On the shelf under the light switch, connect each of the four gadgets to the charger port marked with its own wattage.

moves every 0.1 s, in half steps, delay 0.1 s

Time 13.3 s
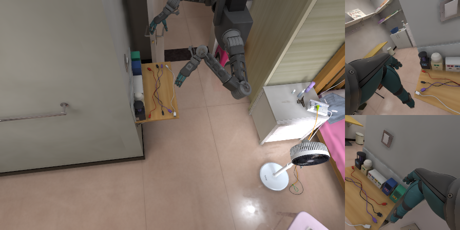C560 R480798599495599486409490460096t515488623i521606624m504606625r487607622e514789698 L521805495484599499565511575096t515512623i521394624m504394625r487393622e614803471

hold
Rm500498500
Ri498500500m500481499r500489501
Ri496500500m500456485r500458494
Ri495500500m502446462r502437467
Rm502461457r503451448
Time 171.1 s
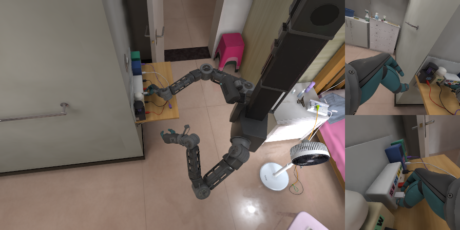C560 R455878517426567495496502600014t516526625i515567626m507543568r490541562e568843542 L496838415477564573595499532014t516474625i515432625m506456574r490460566e551879334

Rm499500502
Rr500500502
R500498500m500500502
R506492500m500500502
R512482502m500500502
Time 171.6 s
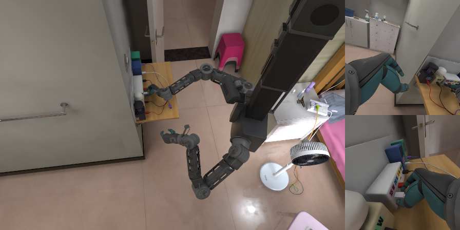C560 R455878517426567495496502600014t516526625i515567626m506543571r490540566e568843542 L496838415477564573595499532014t516474625i515432625m506456574r490460566e551879334

R522468503500496500500m500500502e517478525
R532460504500492500500m500500502
R540464501500480500500m500501502
R545478498500468500500
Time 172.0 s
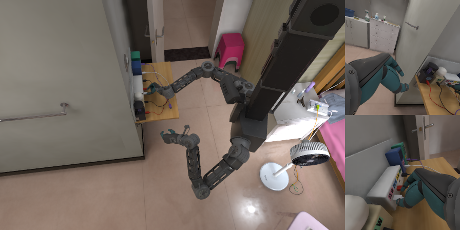C560 R459872517426567493493502600014t516526625i515567626m506543573r490540566e571840546 L496838415477564573595499532014t516474625i515432625m506456574r490460566e551879334

R544492496500462500500
R537500496500460500500
R534506494500460500500e554500552
R532504494500460500500
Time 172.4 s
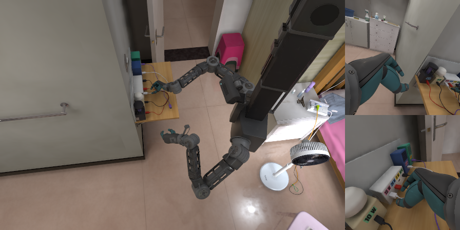C560 R468869516429567476469502595014t516526625i515567626m506544574r490540566e581840558 L496838415477564573595498531014t516474625i515432625m506456574r490460566e551879334

R532504494500460500500
R532506494500460500500
R534508494500460500500
R532506494500460500500
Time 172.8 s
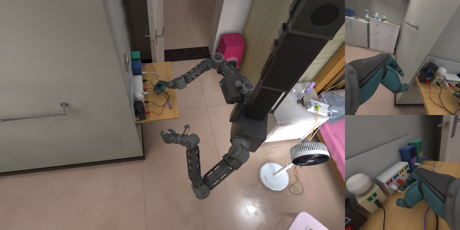C560 R474870514437566460447501585014t516526625i515567626m506544574r490540566e591840567 L496838415477564573595498531014t516474625i515432625m506456574r490460566e551879334

R532504494500460500500e542498525
R530504493500460500500e541494522
R532506494500460500500e538492519
R532506492500460500500
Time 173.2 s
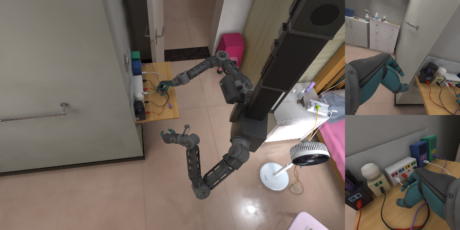C560 R482871512453567442423501564014t516526625i515567626m506544574r490540566e600840573 L496838415477564573595499532014t516474625i515432625m506456574r490460566e551879334

R532506492500460500500
R530506491500460500500
R530506491500460500500
R530504491500460500500
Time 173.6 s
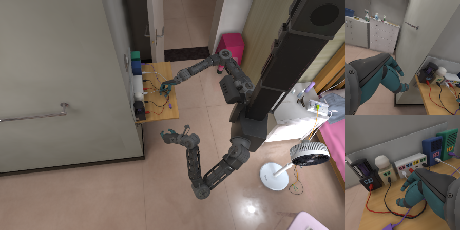C560 R490872510470566431409501541014t516526625i515567626m506544574r490540566e606840575 L496838415477564573595498532014t516474625i515432625m506456574r490460566e551879334

R531504489500460500500
R531504489500458500500
R532506487500458500500
R532506487500460500500
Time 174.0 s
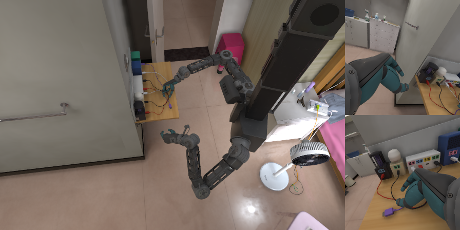C560 R496873508490567426401500514014t516526625i515567626m506544574r490540566e608843576 L496838415477564573595498532014t516474625i515432625m506456574r490460566e551879334

R532504487500460500500
R529504489500462500500
R524504491500468500500
R518502491500474500500
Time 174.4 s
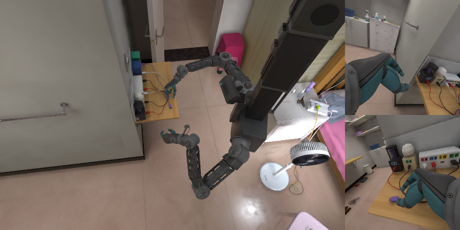C560 R503874505510567426401500487014t516526625i515567626m506544574r490540566e607847576 L496838415477564573595498532014t516474625i515432625m506456574r490460566e551879334

R510500495
R505502497500494500500
hold
hold
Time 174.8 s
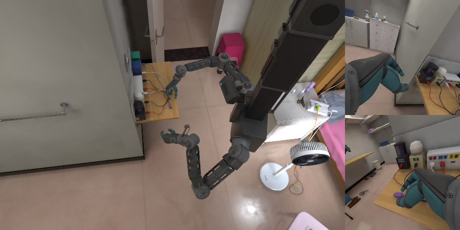C560 R506874504519567428403500475014t516526625i515567626m506544574r490540566e605849575 L496838415477564573595499532014t516474625i515432625m506456574r490460566e551879334

hold
R494504494t499499499i499501499e494492498
R488512485
R482520473t500499500i500501500
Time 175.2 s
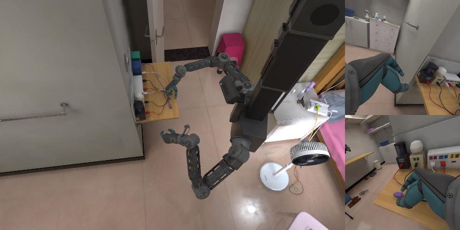C560 R506875504519567428403500475015t515526624i515567625m506544575r490540566e605848575 L496838415477564573595499532014t516474625i515432625m506456574r490460566e551879334

R477528467i500501500
R478532465
R482534473
R491530484
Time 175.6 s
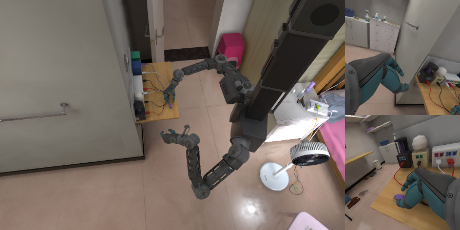C560 R501881497519567428403500475016t515525624i515568625m506544575r490540566e600850572 L496838415477564573595499532014t516474625i515432625m506456574r490460566e551879334

R496524494
R498516499
R500512500
R500508500
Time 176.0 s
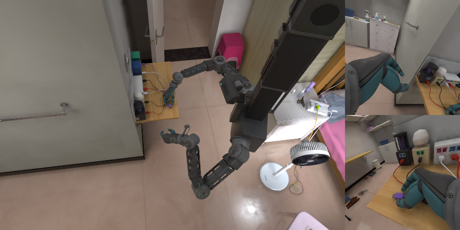C560 R500885496519567428403500475016t515525624i515568625m506544575r490540566e598852571 L496838415477564573595499532014t516474625i515432625m506456574r490460566e551879334

hold
hold
Rt499505500i500496500
hold
Rt499505500i500495500
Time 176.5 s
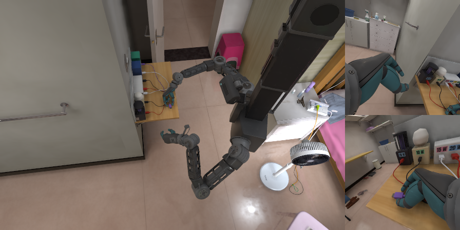C560 R500886496519567428403500475013t516527625i515567625m506544575r490540566e598853571 L496838415477564573595499532014t516474625i515432625m506456574r490460566e551879334

Rt499505500i500495500
Rt499505500i500495500
Rt499505500i500495500
Rt499504499i500497499
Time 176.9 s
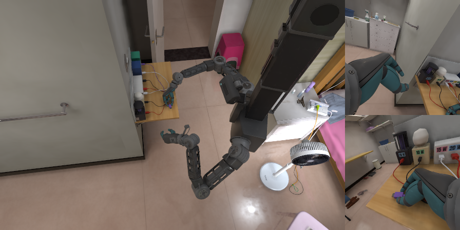C560 R500886496519567428403500475007t516531625i515562626m506544575r490540566e598853571 L496838415477564573595499532014t516474625i515432625m506456574r490460566e551879334

Rt500508497i501493497m500500498r500500498
Rt500511496i502490496m500500497r500500497
Rt500507498i501494499m500500497r500500497
Rt499505498i500496499m500500497r500500497
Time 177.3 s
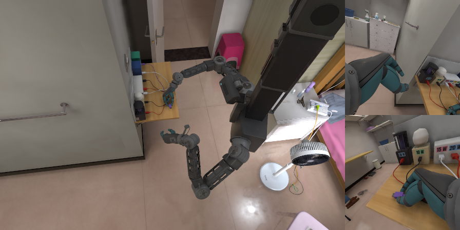C560 R501886496519567428403500475006t516532624i516561625m506544572r490540563e598853571 L496838415477564573595498532014t516474625i515432625m506456574r490460566e551879334

Rt499505499m500500497r500500497
Rm500500497r500501498
Ri501496499m500500497r500501498
hold
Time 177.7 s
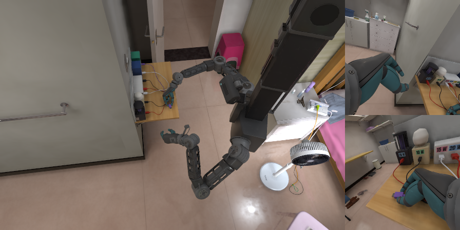C560 R500886496519567428403500475006t516532625i515562625m507544569r490541560e598853571 L496838415477564573595499532014t516474625i515432625m506456574r490460566e551879334

R500498500
R500492500500506500500
R502482501500512500500
R499474502500522500500
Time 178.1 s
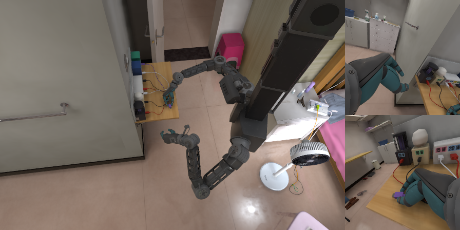C560 R500885496517567427403500478006t515532625i516562625m507544567r490541559e598852571 L496838415477564573595499532014t516474625i515432625m506456574r490460566e551879334

R497470503502530501500
R494474506502536501500e523456514
R491478508502540501500t501505499e521452513
R489484509500540500500e516454508
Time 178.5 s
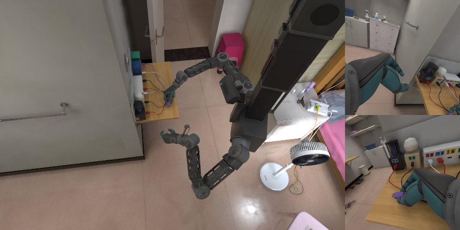C560 R499880497501567426400500499006t515532625i516562625m507544567r490541559e603846574 L496838415477564573595498531014t516474625i515432625m506456574r490460566e551879334

R487488506500540500500
R487488508500540500500
R485488508500540500500
R485490508500540500500
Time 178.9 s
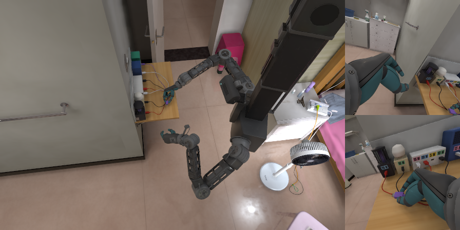C560 R496877498481567429403500526006t515532625i516562625m507544567r490541559e605838575 L496838415477564573595499532014t516474625i515432625m506456574r490460566e551879334

R485490506502540501500
R485490508502540501500e485498493
R484490509500540500500
R482488509500540500500t502505499
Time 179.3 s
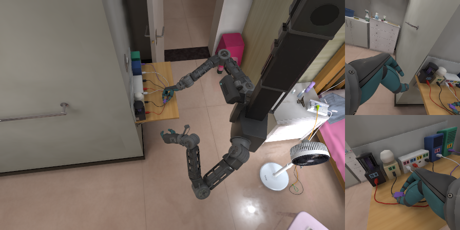C560 R492875500462568437414500551006t515532625i516562625m507544567r490541559e603838574 L496838415477564573595499532014t516474625i515432625m506456574r490460566e551879334

R482490511500540500500
R481492513500540500500
R480494516502540501500
R478494522502540501500
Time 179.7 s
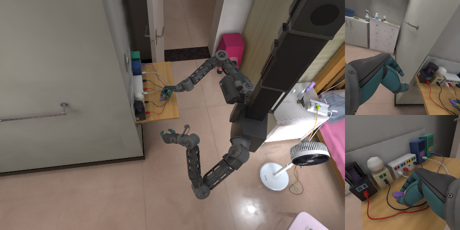C560 R488873503447568450432500573006t517532625i516562625m507544567r490541559e598838571 L496838415477564573595499532014t516474625i515432625m506456574r490460566e551879334

R477494526502540501500e462494475
R472496535500540500500e466490476
R467500542500540500500
R461504559502538501500
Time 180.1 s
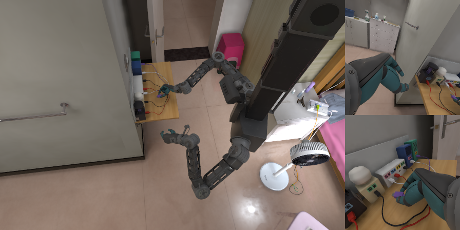C560 R482873510435568467455500589006t517532625i516562625m507544567r490541559e591837566 L496838415477564573595499532014t516474625i515432625m506456574r490460566e551879334

R457508572502538501500
R452512585502536501500
R450514587500534500500e475504479
R449512582500530500500t499505498e474500477
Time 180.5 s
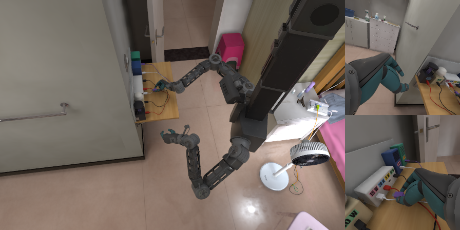C560 R473875526428568486479499598006t517532625i516562625m507544567r490541559e585838562 L496838415477564573595499532014t516474625i515432625m506456574r490460566e551879334

R448510567500526500500t499506498i500494498m500500499
R449510544503518499500t500507498i501493498m500500498r500501499
R454506518502510501500t501506498i501494498
R465504503i501495499
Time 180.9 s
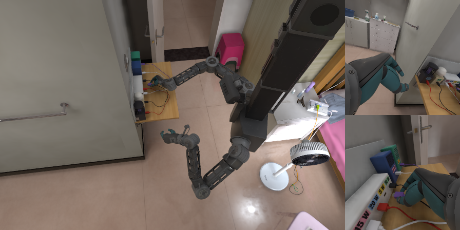C560 R462876538428569497495499600006t516532624i516561625m507544566r490542559e579839556 L496838415477564573595499532014t516474625i515432625m506456574r490460566e551879334

R477504499t500505499i500496499m500500501
R488502498500500500500r500499501
hold
hold
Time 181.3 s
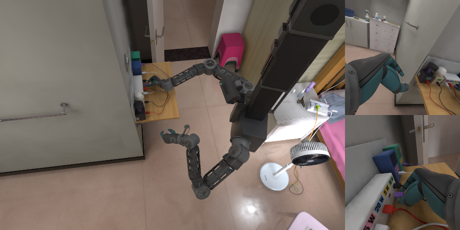C560 R458877538427569498496499600006t516532624i515562625m507544566r490542559e575840552 L496838415477564573595499532014t516474625i515432625m506456574r490460566e551879334

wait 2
R496498499503496499500
R494496498504492499500
R492496497504494499500
R492498499
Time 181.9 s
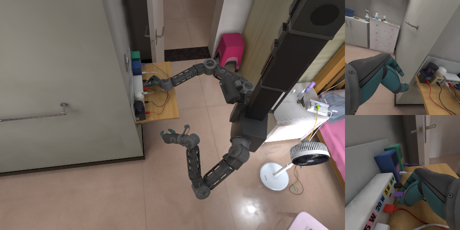C560 R457877538428569497493497600006t516532624i515562625m507544566r490541559e575840552 L496838415477564573595499532014t516474625i515432625m506456574r490460566e551879334

R490502499
R491506501
R495506503
R497504503
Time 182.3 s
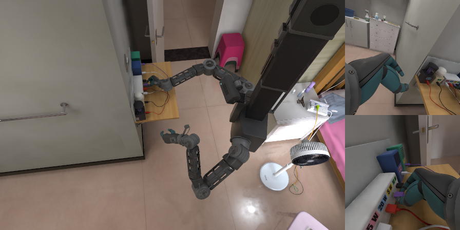C560 R455877538428569497492496600006t516532624i515562625m507544566r490541559e574840551 L496838415477564573595499532014t516474625i515432625m506456574r490460566e551879334

hold
hold
hold
R496500499
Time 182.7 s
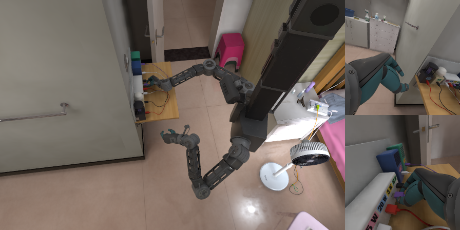C560 R455878538428569497492496600006t516532624i515562625m507544566r490541559e574841550 L496838415477564573595498532014t516474625i515432625m506456574r490460566e551879334

R494500498
R494500498
Ri501494499
Rt501506498i501493498
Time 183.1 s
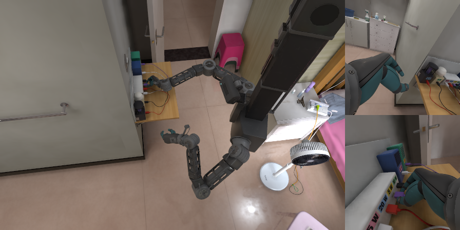C560 R455878538428569497493496600006t515532624i515562625m507544566r490541559e573841550 L496838415477564573595498532014t516474625i515432625m506456574r490460566e551879334

Rt501507498i501492497m500500499r500501499
Rt502510497i502489496m500500498r500501498
Rt502513496i502487496m500500497
Rt502514496i502487496m500501498r500501498
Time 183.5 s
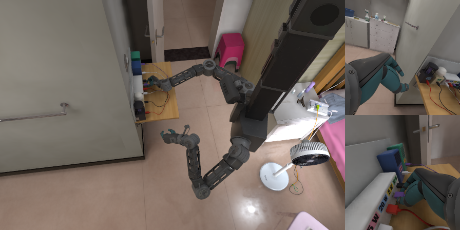C560 R454878538428569497492496600006t515532624i516561625m507544566r490542558e573841550 L496838415477564573595498532014t516474625i515432625m506456574r490460566e551879334

hold
Rm500501499
hold
hold
R492500497
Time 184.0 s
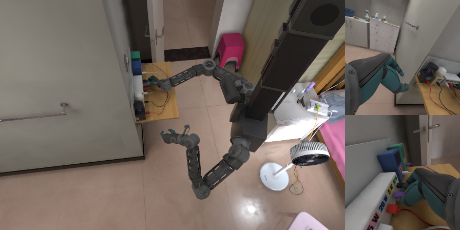C560 R454878538428569497492496600006t515533624i515561625m507546563r490543556e573841550 L496838415477564573595498532014t516474625i515432625m506456574r490460566e551879334

R489498496
R487498494
R487496494e493490489
R487498494e491492489
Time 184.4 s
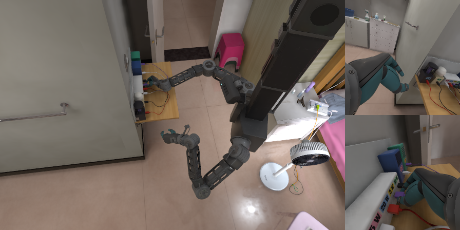C560 R454878537428569497493496600005t515533624i515561625m507546563r490543556e573841549 L497838415477564573595498532014t516474625i515432625m506456574r490460566e551879334

hold
hold
hold
R498498499
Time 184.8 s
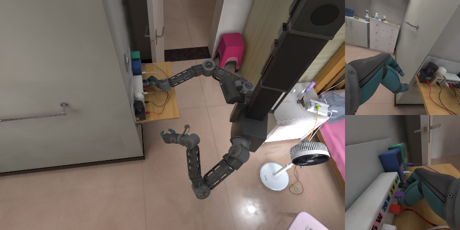C560 R453878537428569498493496600005t515533624i515562625m507546563r490543556e572840548 L497838415477564573595498532014t516474625i515432625m506456574r490460566e551879334

R502498501
hold
R500500500t502510497i502488496
Rt501506499i501492498
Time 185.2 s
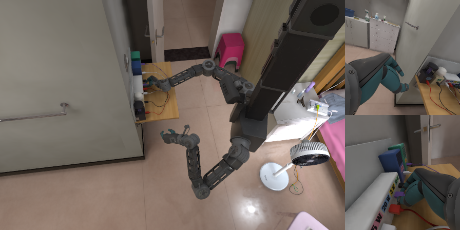C560 R453877537428569497492496600006t516533624i515561625m507546563r490543556e572840548 L496838415477564573595499532014t516474625i515432625m506456574r490460566e551879334

Rt501505499i501494499m500499501
Rr500499501
R502500501i501494498m500499502
hold
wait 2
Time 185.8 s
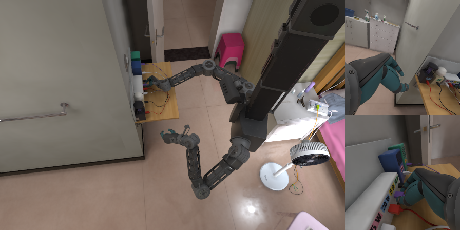C560 R453878537428569497492496600006t517532625i515562625m507544565r490542557e573840549 L496838415477564573595499532014t516474625i515432625m506456574r490460566e551879334

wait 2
Rt500503499i500497499
Rt500501500i500501500
Rt500498500i500502500
Rt500496500i500504500
Rt500496500
Rt500496500i500502500m500500502r500499502
Rt499498500m500499505r500499505
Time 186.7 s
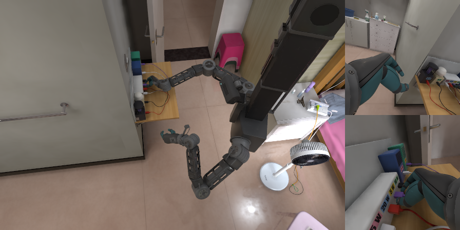C560 R453878537428569497492496600012t517528625i515566625m507544565r490542557e573840549 L496838415477564573595499532014t516474625i515432625m506456574r490460566e551879334

Rm500499505r500499505
hold
hold
R502498501
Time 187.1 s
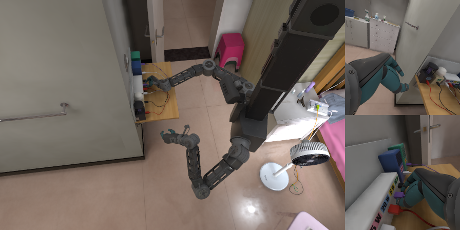C560 R453877537428569497492496600013t516527625i515567625m507543570r490541563e573840549 L496838415477564573595499532014t516474625i515432625m506456574r490460566e551879334

R506494500t499499500
R510486501
R512480502m499500502r500500502
R516474503r500499502
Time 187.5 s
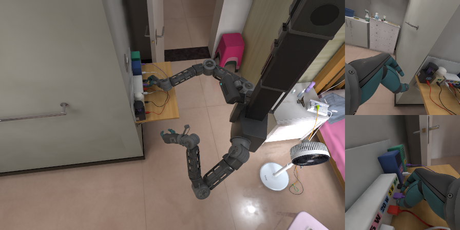C560 R455876538428569497492496600014t515526625i515567625m507543570r490541563e573839550 L496838415477564573595499532014t516474625i515432625m506456574r490460566e551879334

R520470503m500500502r500499502
R520470503m500500502r500500502
R516476501
R510486501m500501502
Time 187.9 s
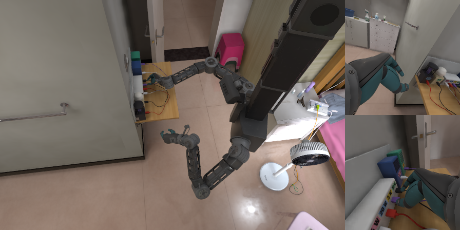C560 R458870538428569497493496600014t515526625i516567625m506543573r490540566e576837553 L496838415477564573595498532014t516474625i515432625m506456574r490460566e551879334

hold
R500498500
hold
hold
R513492500t500488500i500512500
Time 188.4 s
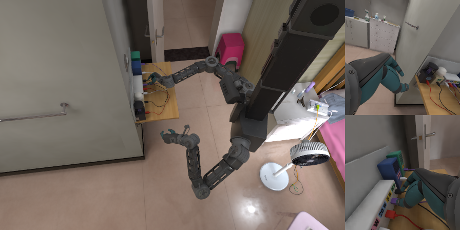C560 R459868538428569497492496600014t515526625i516567625m506544574r490541566e577836554 L496838415477564573595498532014t516474625i515432625m506456574r490460566e551879334

R527480503
R544466506e530478529
R558458509i500504500
R568450510
